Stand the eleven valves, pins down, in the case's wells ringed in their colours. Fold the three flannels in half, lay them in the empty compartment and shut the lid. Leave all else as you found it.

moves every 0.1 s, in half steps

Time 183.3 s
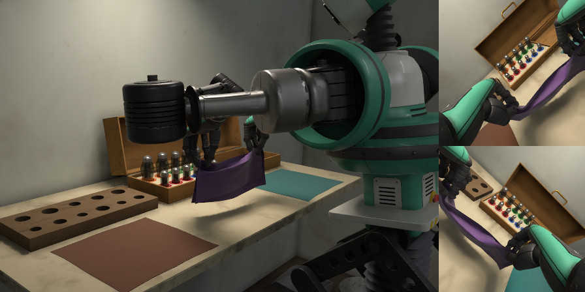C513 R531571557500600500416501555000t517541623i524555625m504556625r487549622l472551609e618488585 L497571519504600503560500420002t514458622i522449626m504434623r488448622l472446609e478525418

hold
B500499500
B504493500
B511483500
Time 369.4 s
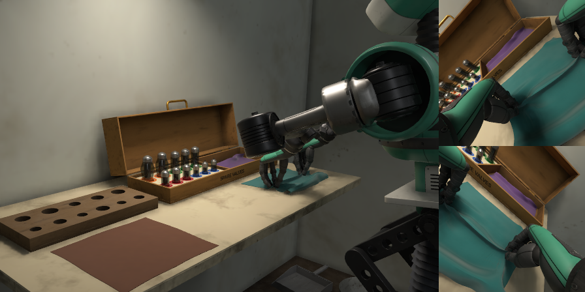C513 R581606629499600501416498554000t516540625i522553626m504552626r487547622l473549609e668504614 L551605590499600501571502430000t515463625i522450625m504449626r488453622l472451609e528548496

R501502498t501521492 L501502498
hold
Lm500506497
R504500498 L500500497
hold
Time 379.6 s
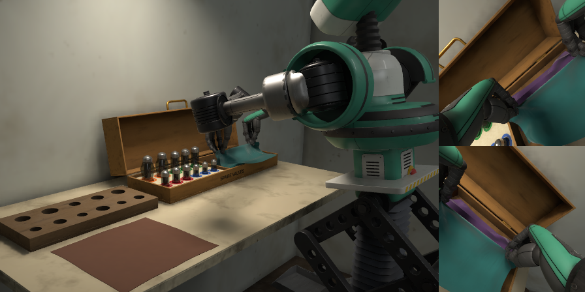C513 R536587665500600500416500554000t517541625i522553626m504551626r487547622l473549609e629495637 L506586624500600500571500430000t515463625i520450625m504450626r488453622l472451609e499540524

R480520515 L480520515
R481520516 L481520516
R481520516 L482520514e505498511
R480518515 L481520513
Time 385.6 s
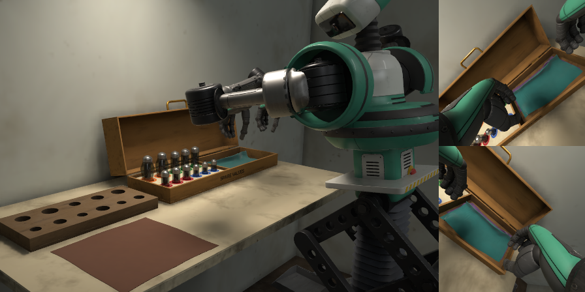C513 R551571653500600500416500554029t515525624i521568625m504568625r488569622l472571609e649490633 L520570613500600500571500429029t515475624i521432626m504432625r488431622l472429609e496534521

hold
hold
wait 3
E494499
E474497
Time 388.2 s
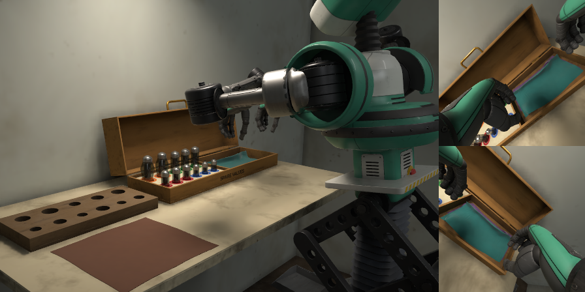C513 R550571652500600499416500554029t515525624i521568625m504568625r488569622l472571609e649490632 L519570612500600500571500429029t515475624i521432626m504432625r488431622l472429609e495534520

B494521500
B493527500
B492532500
B491537500
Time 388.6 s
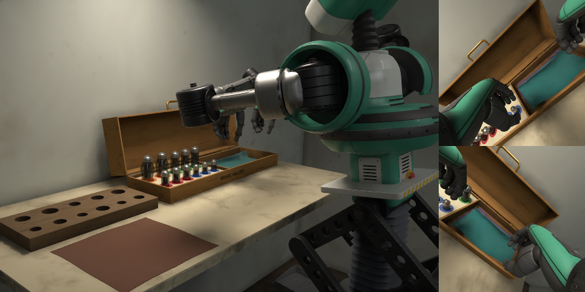C513 R545571642500600500416500554029t515525624i521568625m504568625r488569622l472571609e643490622 L514570602500600500571500429029t515475624i521432626m504432625r488431622l472430609e490534510

B489541500
B488545500
B487549500
B486553499
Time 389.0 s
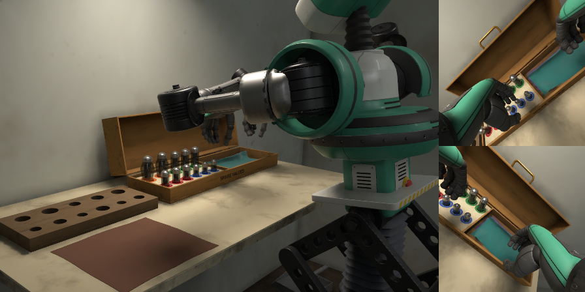C513 R536571625500600500416500554029t515525624i521568625m504568625r488569622l472571609e634490605 L505570585500600500571500429029t515475624i521432626m504432625r488431622l472429609e480534493

B485556499
B485558500
B484560500
B484561500
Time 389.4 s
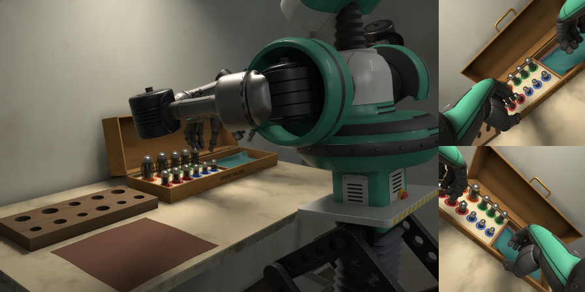C513 R524571603500600500416500554029t515525624i521568625m504568625r488569622l472571609e623490583 L493570563500600500571500429029t515475624i521432626m504432625r488431622l472429609e469534471

B484562500
B484562500
B483562500
B484561500
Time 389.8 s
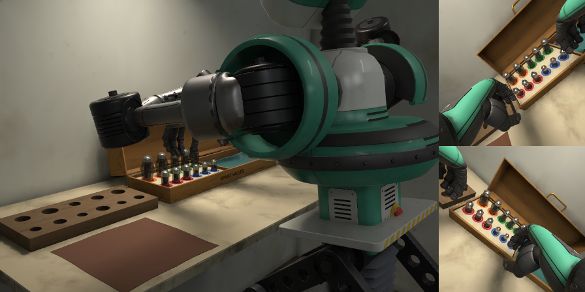C513 R511571579500600500416500554029t515525624i521568625m504568625r488569622l472571609e610490559 L480570539500600500571500429029t515475624i521432626m504432625r488431622l472429609e456534447

B485559500
B485557499
B485554499
B486551500
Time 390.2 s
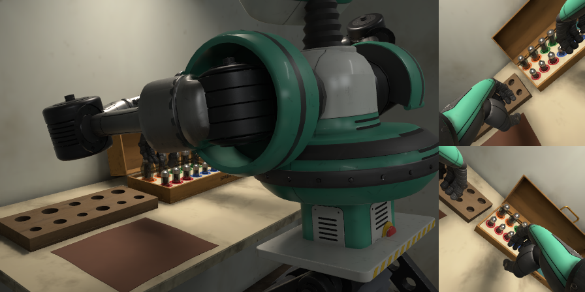C513 R499571557500600500416500554029t515525624i521568625m504568625r488569622l472571609e598490537 L469570517500600500571500429029t515475624i521432626m504432625r488431622l472429609e444534425

B488547500
B489544500
B490539500
B491534500
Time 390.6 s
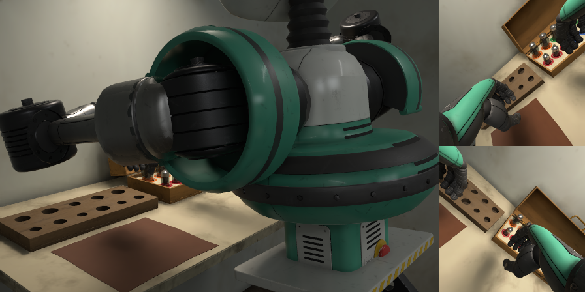C513 R490571540500600500416500554029t515525624i521568625m504568625r488569622l472571609e589490520 L459570500500600500571500429029t515475624i521432626m504432625r488431622l472429609e435534409

B491529501
B490524504
B491518503
B494513502
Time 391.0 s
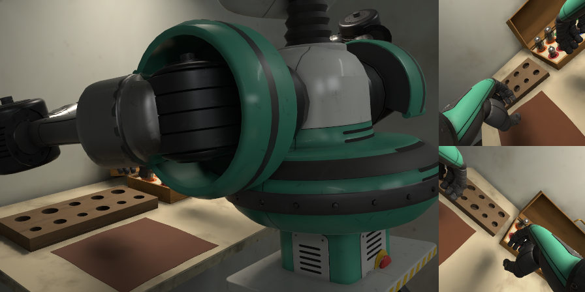C513 R487570532499600500416499554029t515525624i521568625m504568625r488569622l472571609e582489511 L456569491499600500571501429029t515475624i521432626m504432625r488431622l472430609e429534398

R485504497501500498500 B497507500
hold
hold
R498506506
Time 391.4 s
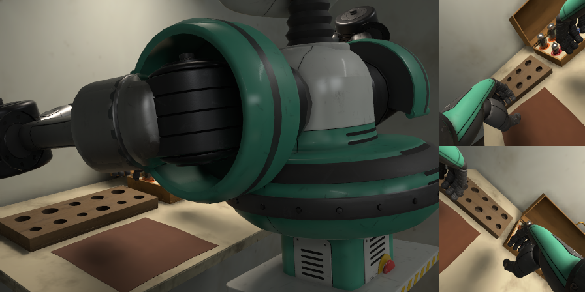C513 R485570529500600500416500554029t515525624i521568625m504568625r488569622l472571609e579488509 L454570489500600500571500429029t515475624i521432626m504432625r488431622l472429609e428535394

hold
hold
hold
hold
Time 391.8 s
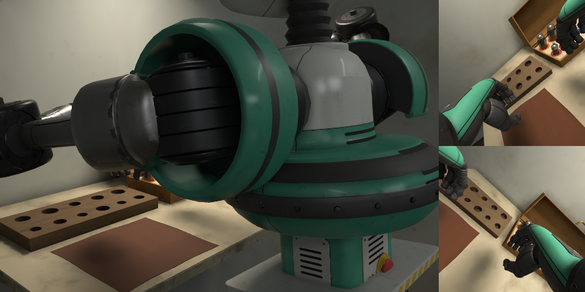C513 R485570529500600500416500554029t515525624i521568625m504568625r488569622l472571609e579488509 L454570489500600500571500429029t515475624i521432626m504432625r488431622l472429609e428534395

hold
R494510491 L494508491
R489516480 L491516481
R486524468 L486526468
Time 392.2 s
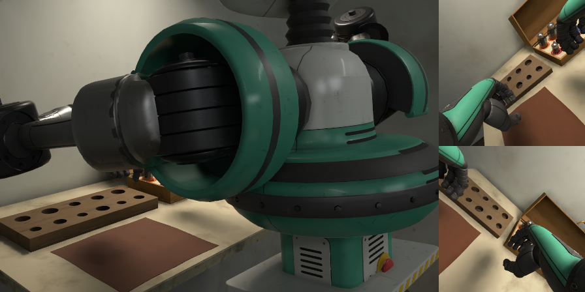C513 R484572527499600500416500554029t515525624i521568625m504568625r488569622l472571609e578488510 L454571487500600500571500429029t515475624i521432626m504432625r488431622l472429609e427535393

R484532460 L483534458
R481542447 L478544445
R479550439 L476550437
R479554433 L472556432
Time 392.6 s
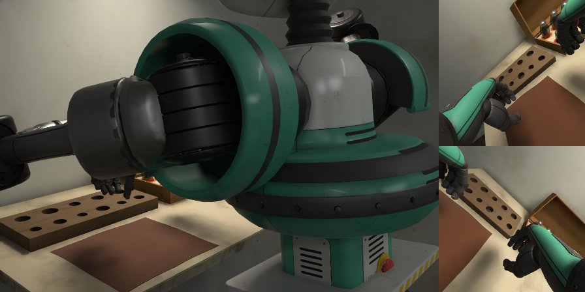C513 R481578518499600500416499554029t515525624i521568625m504568625r488569622l472571609e572489511 L451577479500600500571501429029t515475624i521432626m504432625r488431622l472429609e424539381

R477554432500502500500 L472556429500500500500e490510444
R476554434 L472556432e493506444
R478552438 L476554437500502500500
R481548450 L479548446
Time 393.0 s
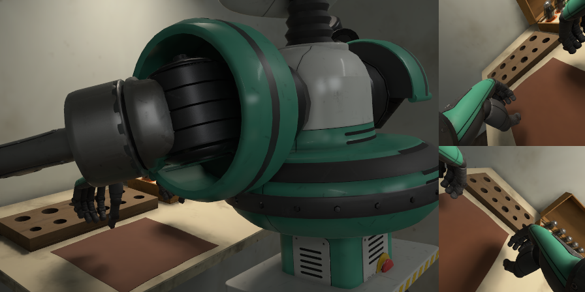C513 R476590503499600500416499555029t515525624i521568625m504568625r488569622l472571609e560495513 L445589463499600501570501429029t515475624i521432626m504432625r488431622l472429609e422541365

R485544462 L481546457
R484542474 L484544471
R487542484 L487544481
R490534490 L488536489
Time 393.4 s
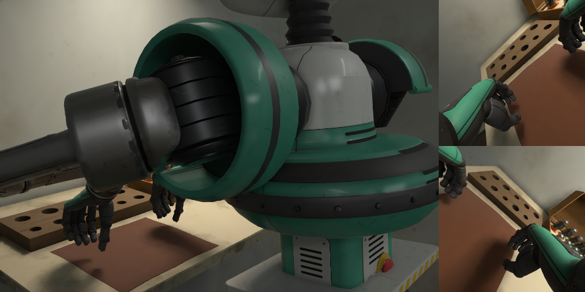C513 R474599496499600500416499555029t515525624i521568625m504568625r488569622l472571609e552500513 L442598456499600501570501429029t515475624i521432626m504432625r488431622l472429609e423543357

R492524494 L492526494
R494514498
hold
hold
hold
